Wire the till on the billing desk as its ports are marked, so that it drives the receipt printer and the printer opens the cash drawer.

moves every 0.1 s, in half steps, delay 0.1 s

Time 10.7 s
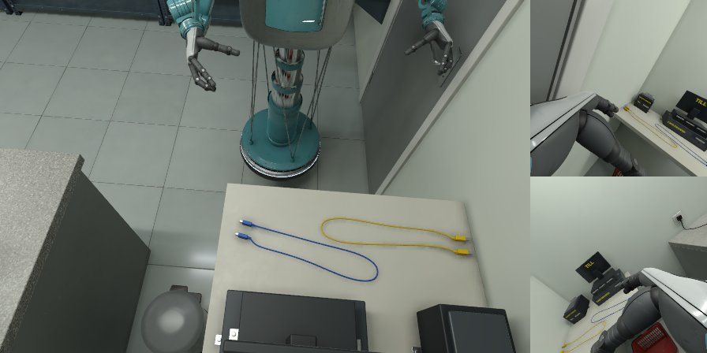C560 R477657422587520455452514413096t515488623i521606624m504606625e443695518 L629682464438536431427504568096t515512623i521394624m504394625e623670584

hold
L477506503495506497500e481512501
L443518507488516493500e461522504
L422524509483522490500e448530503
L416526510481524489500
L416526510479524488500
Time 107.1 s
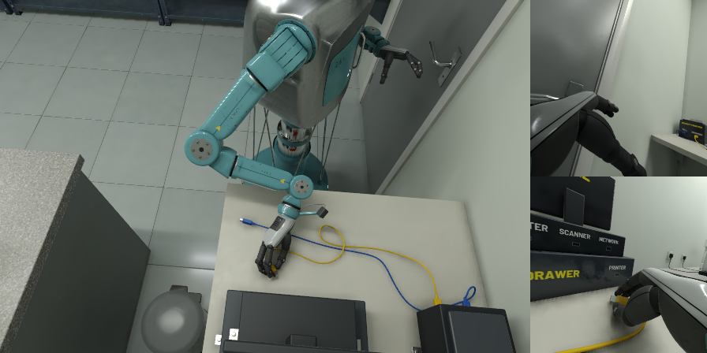C560 R516730314512573432421466450016t514553617i521583627m505584626e465686382 L622712477498530405416551518096t515512623i521394624m504394625e536699541

Rt500503501m500498500
Rt501500503i500499501m500497499
Rt502496504i500498501m500495499
Rt502492505i500497501m500494499
Rt500488504i500495500m500494499
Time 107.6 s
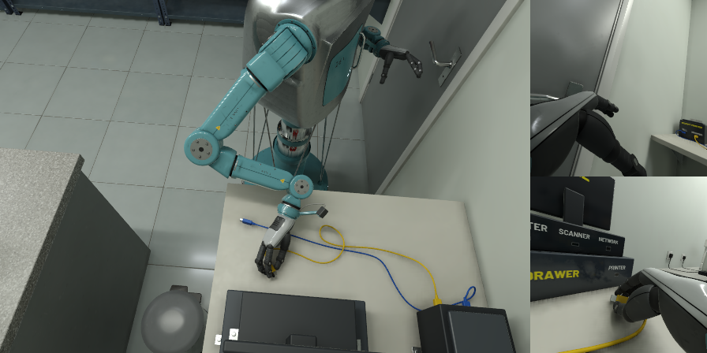C560 R516729314511573432421466450015t515553620i521584628m504583625e465686382 L622712477498530405416551518096t515512623i521394624m504394625e536699541

Rt499485503i499495499
Rt498485502i499499499m501499500
Rt497485501i499502498m501503500
Rt496489500i500504498m501505501
Rt496494500i500502500m500504501
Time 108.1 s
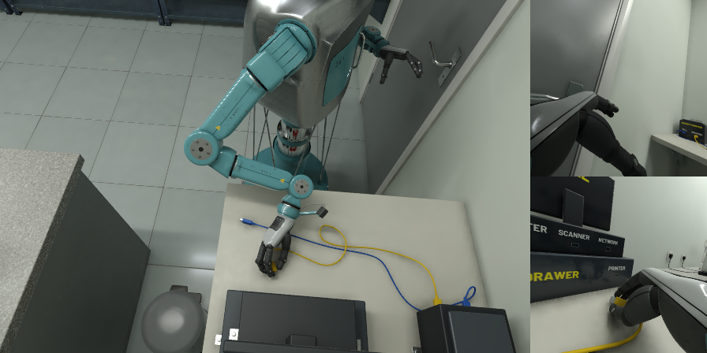C560 R516729314511573432421466450021t518545620i520582626m505581625e465685382 L622712477498530405416551518096t515512623i521394624m504394625e536699541

Rt497502500i501501501
Rt497510500m499500500
R500500500t496510502
R498490499t496507502
R498478499t498507500
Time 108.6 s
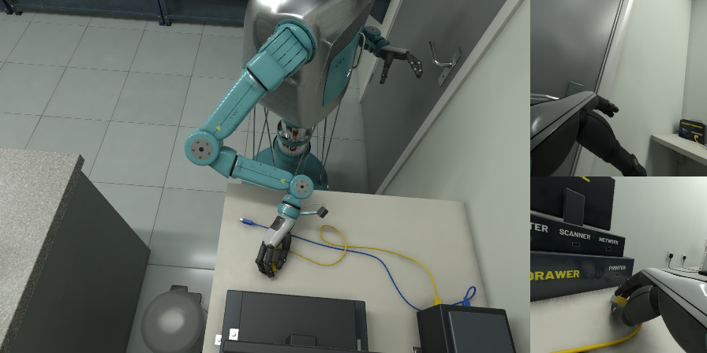C560 R516729314512573433421466450016t515552620i521584627m505583625e465685381 L622712477498530405416551518096t515512623i521394624m504394625e536699541

R500468500t500501501e493484492
R500470500t502496501e494482490
R500484500t502493501i500501499
Rt502494500m500501500
Rt501496500i500502499
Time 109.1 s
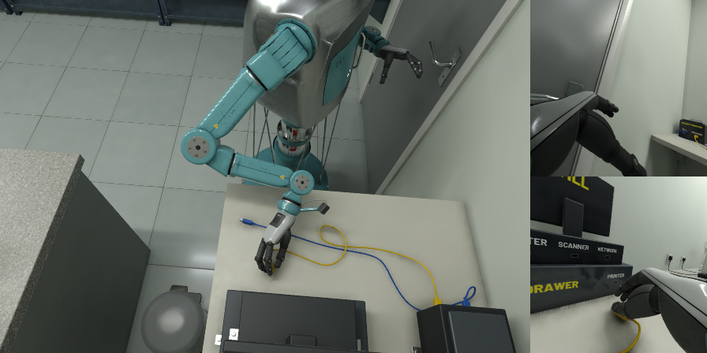C560 R516723314512573433421466449019t515550622i521584626m504583625e463682380 L622712477498530405416551518096t515512623i521394624m504394625e536699541

hold
R497492498503498499500t499479503i500498499m500495500
R489474499514492499500t499479503i500492500m500489500
R484458500526486499500i500489500m500488500
R483454502531484499500i500488500m500488500
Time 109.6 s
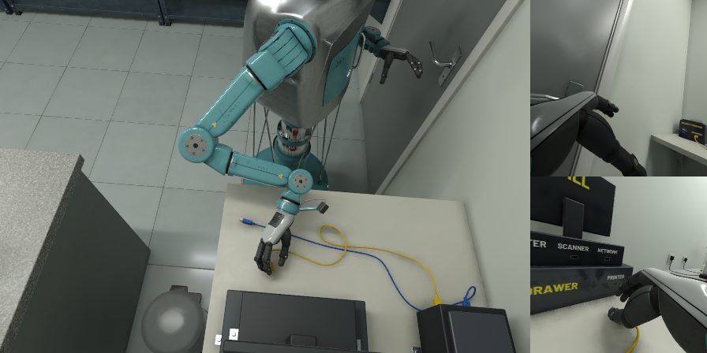C560 R515720314515578439423470444032t515532624i521580626m504577625e459676381 L622712477498530405416551518096t515512623i521394624m504394625e536699541

R483458502528484500500i500488500m500495500
R482462499528486500500i500494500m500495500e476484526
R482466499528486500500t501501500i500499500m500499500e484502528
R482468499528484500500t501506499i500498499m500497499e493512526
R487474499523486499500t501500500i500498500m500498500e497512517
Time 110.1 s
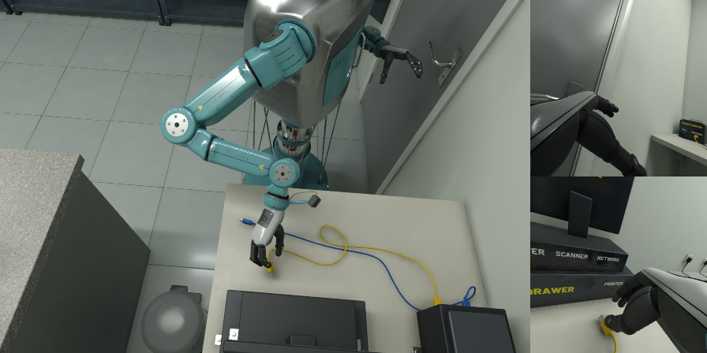C560 R510710315522591464432488428026t515528625i521569626m505568625e453673387 L622712477498530405416551518096t515512623i521394624m504394625e536699541

R491486500t500499500e501506507
R496498500504498500500
hold
hold
R503516499500516500500t500498500i500501500m500502500
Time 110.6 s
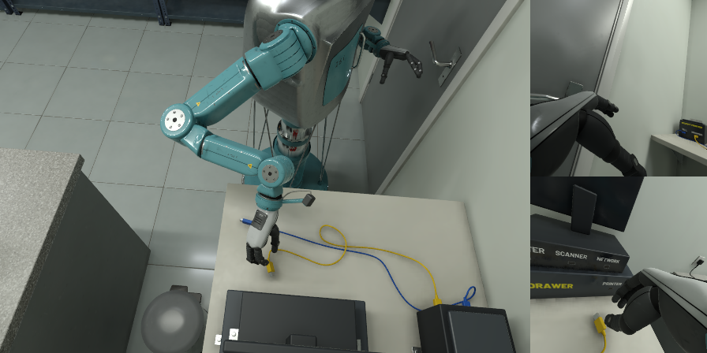C560 R509707316524593473436495424023t515528624i521567626m505566625e453674388 L622712477498530405416551518096t515512623i521394624m504394625e536699541

R505534496500532500500t500497500i500502500m500503500
R506542494500538500500
R505542496500538500500
R505544496500538500500e536512461 L500500500
R505546496500536500500
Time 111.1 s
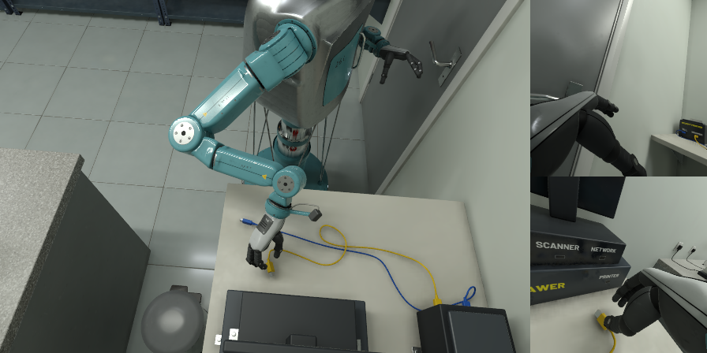C560 R510717314515593468416495446028t515525624i521568626m505569625e461678379 L622712477498530405416551518096t515512623i521394624m504394625e536699541

R504550497500526500500
R503552499500516500500
R500534500
R500512500
hold
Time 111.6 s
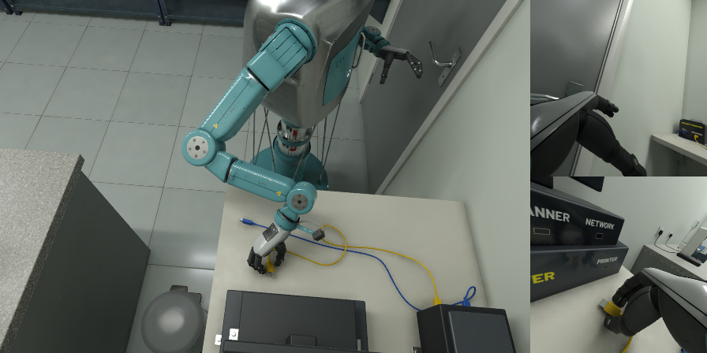C560 R510727314509593465408494461028t515525624i521569626m505568625e466682376 L622712477498530405416551518096t515512623i521394624m504394625e536699541

hold
R501506498t500506500i500494500m499496501
hold
R501506498i500494500
R501508498t500505500i500493500m500495500
Rt500499500i500499499m500495500
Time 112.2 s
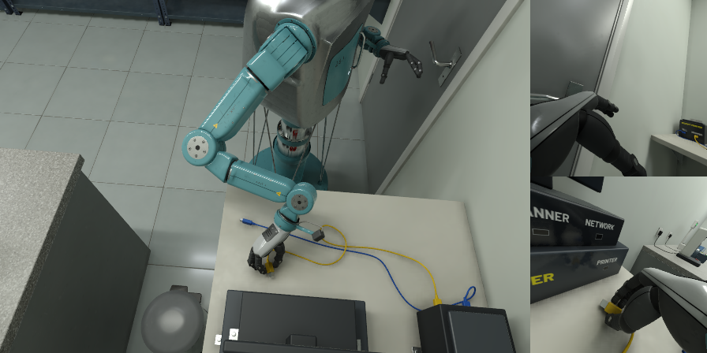C560 R510727313509593465408494461019t515530625i521563626m504564625e466682376 L622712477498530405416551518096t515512623i521394624m504394625e536699541

Rm500495500
Rm500496500
Rm500496501
Rm500496501
Ri500501501m500496501
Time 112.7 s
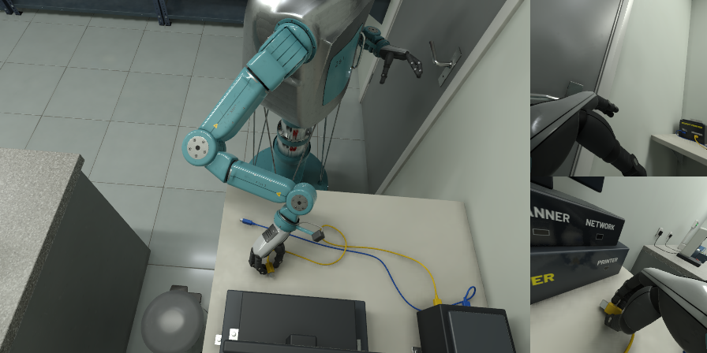C560 R510727313509593464408494461018t515528625i521563625m504559625e466681376 L622712477498530405416551518096t515512623i521394624m504394625e536699541

Ri500501500m500495500
Rm500495500
Rm500495500
Rt500502499m500501500
Rt501510498i500495499m500500499
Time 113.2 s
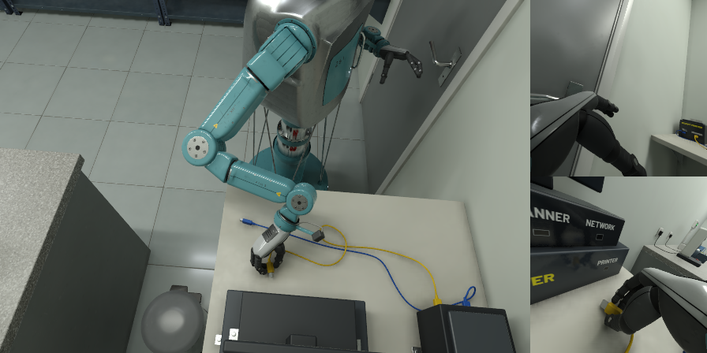C560 R510727313509593465408494461016t515528625i521564625m504555625e466681376 L622712477498530405416551518096t515512623i521394624m504394625e536699541

Rt501517495i500491497m500498498
R503506502501502498500t502520493i499488496m500495498
R505506503501504498500t501516495m500494499
R509504505502506501500m500493498
R509504505502508501500e513502489
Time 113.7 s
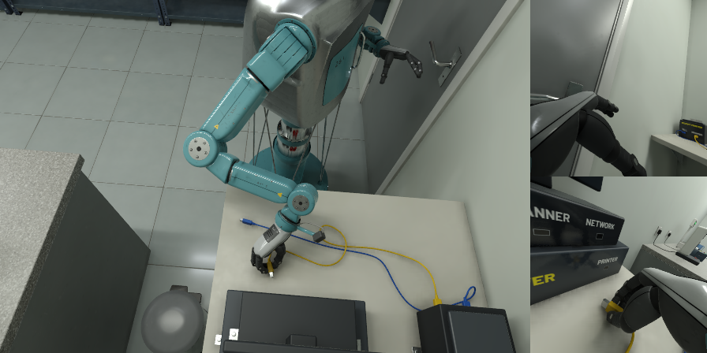C560 R511727314507593464407494465009t515533624i520560624m504555624e468682375 L622712477498530405416551518096t515512623i521394624m504394625e536699541

R510504503501508498500t501516495e513502489
R510504503501506498500
R508504502501504498500
hold
hold
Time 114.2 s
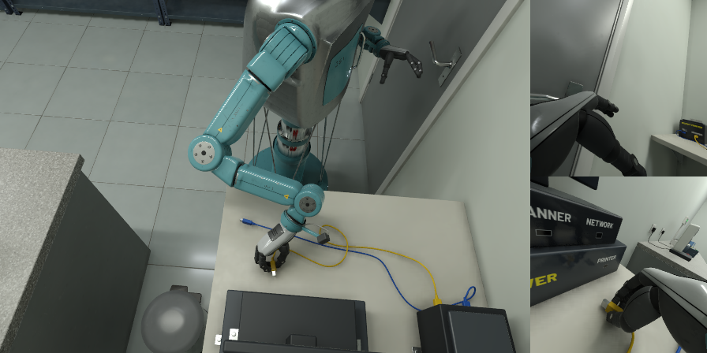C560 R512727314506593464405495469009t515533624i520560624m504555624e470683373 L622712477498530405416551518096t515512623i521394624m504394625e536699541

hold
R502490501500494500500
R502472501500488500500
R498454499500482500500t501514495i500493498
R497450501500480500500t500511497i500495499m501495499
R500468500500486500500
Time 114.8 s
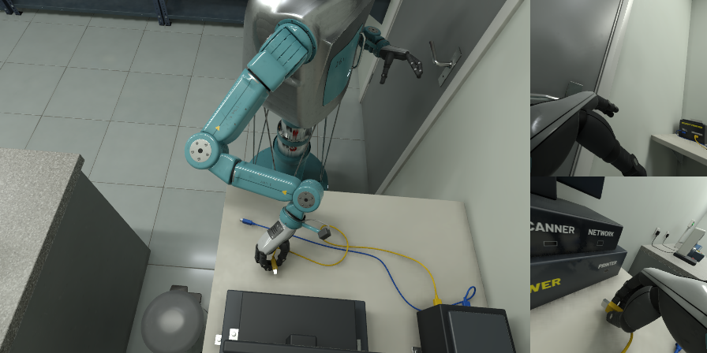C560 R512721314510593465409495460009t515533624i520560624m504555624e466679374 L622712477498530405416551518096t515512623i521394624m504394625e536699541

R500488500m500495498
Rt500512496i500494498m500494497
hold
Rt501507500i500505500m500505500
Rt502514497i499505500m501505500
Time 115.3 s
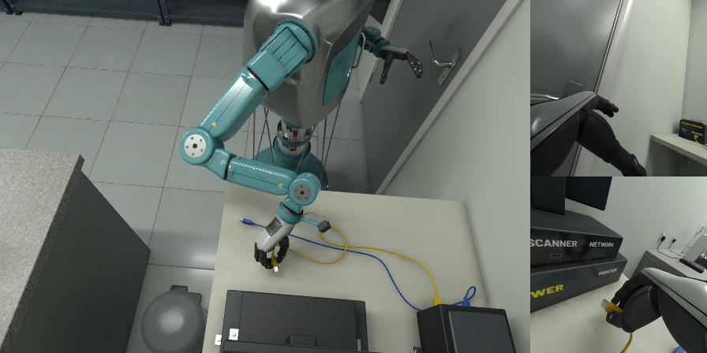C560 R512718314511593465410495456009t515533624i521559624m504554625e465679375 L622712477498530405416551518096t515512623i521394624m504394625e536699541

Ri498505500m501505500
Ri498505499m501505499
Rt501509497i499505499m501505499
Rt501509497i500503499m500505499
Rt501509497i502498499m499505499
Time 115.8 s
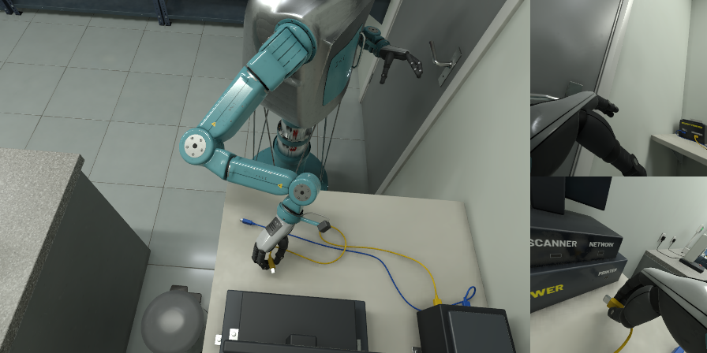C560 R512718314511593465410495456011t517542623i519571624m505566625e465679375 L622712477498530405416551518096t515512623i521394624m504394625e536699541

hold
hold
Rt501507497m499504501
Rt502508497m499505502
Rt502509497m500503502
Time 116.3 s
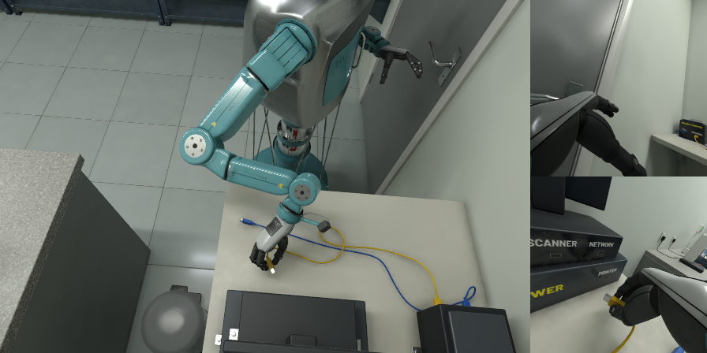C560 R512718314511593465410495456010t516546622i521572624m504572624e465679375 L622712477498530405416551518096t515512623i521394624m504394625e536699541

Rt502509497m500499500
R500498500501500498500i500495499
R496492503505504487500t502508497
R490486506509508475500t502509497i499494499e488512525
R486482508512510470500t502509496m501498499e485516531
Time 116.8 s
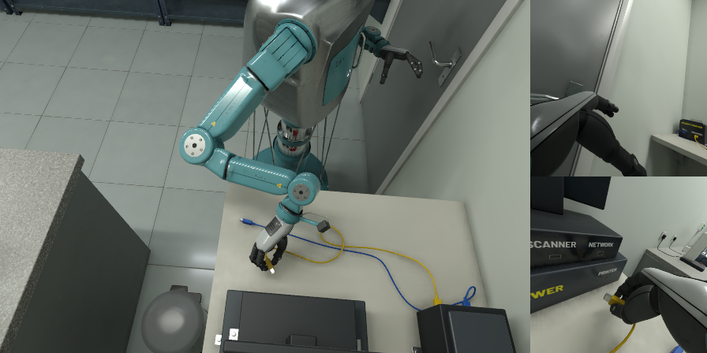C560 R512717314517593468409502458009t517548622i521573624m504572625e464680377 L622712477498530405416551518096t515512623i521394624m504394625e536699541

R485482510511510467500m501497499
R488482509511508467500t503509496i500493499m502496499
R488482509510508469500
R489484508510510469500e494510522
R489488508513510468500e487498520
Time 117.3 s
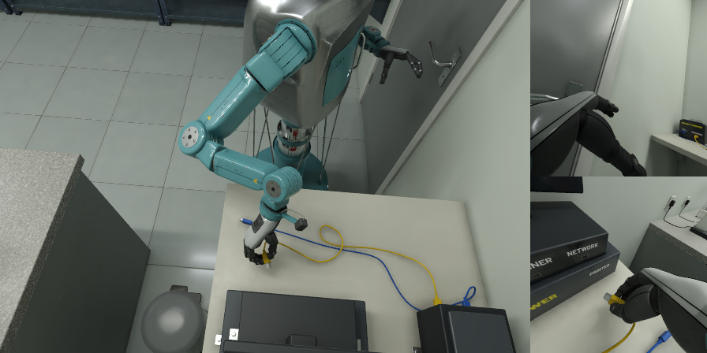C560 R510712317541588475411533468008t518549622i521573624m506571625e462686386 L622712477498530405416551518096t515512623i521394624m504394625e536699541

R487490507513510468500e483494518
R485492506511510467500e482494520
R488494505510508469500e484494521
R488498505510508469500e488496521
R487502502513510468500e495506520
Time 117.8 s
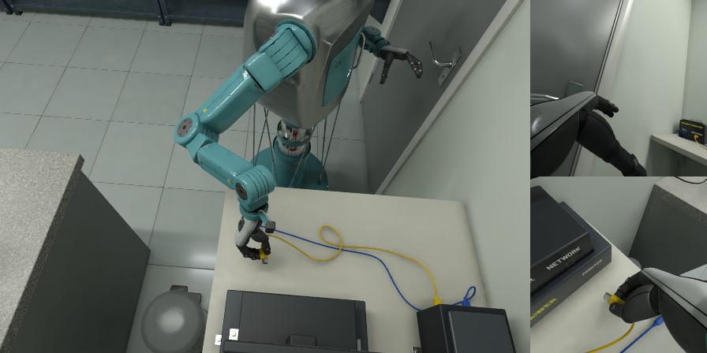C560 R507709319564574480423561480008t518549622i521573624m506571625e458684391 L622712477498530405416551518096t515512623i521394624m504394625e536699541

R488506500513510468500e504516518
R489508499511510467500
R488512500510510469500
R488514500510508469500
R488514498511510467500
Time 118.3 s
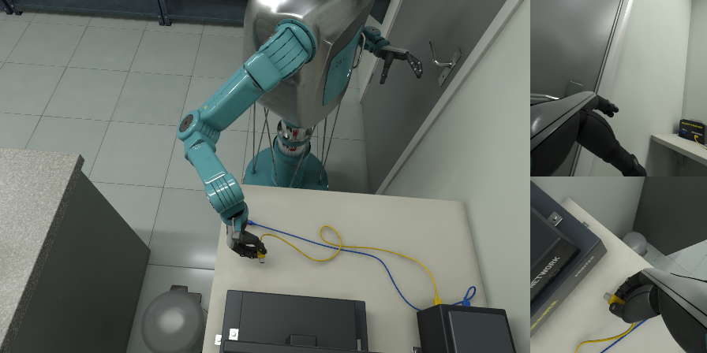C560 R505710319581555481443582494008t518549622i521573624m506571625e460690396 L622712477498530405416551518096t515512623i521394624m504394625e536699541

R488516498513510468500
R489516499512510470500
R491518500510508469500
R492516498509508471500
R494510499505506482500
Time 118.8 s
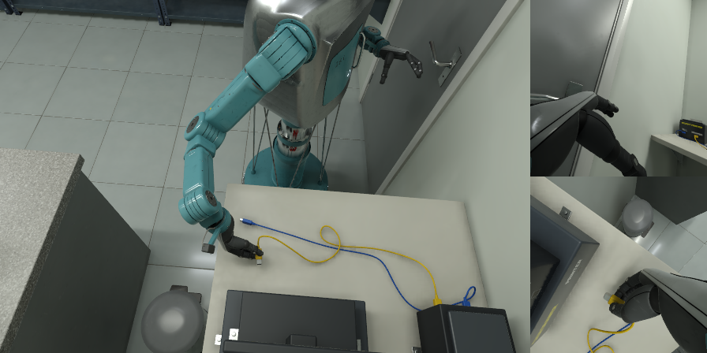C560 R502713319593531478470595508008t518549622i521573624m506571625e464695398 L622712477498530405416551518096t515512623i521394624m504394625e536699541

R497504501503502495500
hold
R500500500500500500500
hold
hold
Rt503518487i500491501m497501501
